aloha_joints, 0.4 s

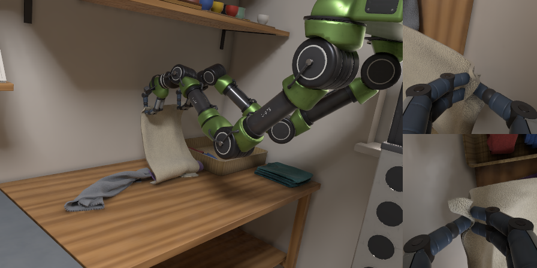R joints -18 42 82 -22 -58 -158, 809 -43 269, 48 1 -88, -87 6 -48, 0, tips 0 -7 142, 12 9 145, -12 8 144. L joints -9 38 87 -15 -57 -164, 811 137 258, 48 0 -87, 87 10 48, 1, tips 0 9 143, 12 -8 144, -12 -10 144. Torso joints 588. Base. Camera -286 1083 533, 63 -74 -23, -74 -66 13
[-0.162, 0.664, 1.512, -0.257, -0.995, -2.859, 0.01, 0.000, 0.009, 0.143, 0.012, -0.008, 0.144, -0.012, -0.010, 0.144, -0.314, 0.726, 1.433, -0.385, -1.008, -2.766, 0.00, 0.000, -0.007, 0.142, 0.012, 0.009, 0.145, -0.012, 0.008, 0.144, 0.588, 0.000, 0.000, 0.000]

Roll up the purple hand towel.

[-0.164, 0.670, 1.499, -0.265, -0.978, -2.857, 0.00, 0.000, -0.009, 0.133, 0.012, 0.004, 0.139, -0.012, 0.006, 0.137, -0.313, 0.727, 1.425, -0.390, -0.995, -2.763, 0.00, 0.000, 0.009, 0.133, 0.012, -0.005, 0.138, -0.012, -0.006, 0.138, 0.588, 0.000, 0.000, 0.000]
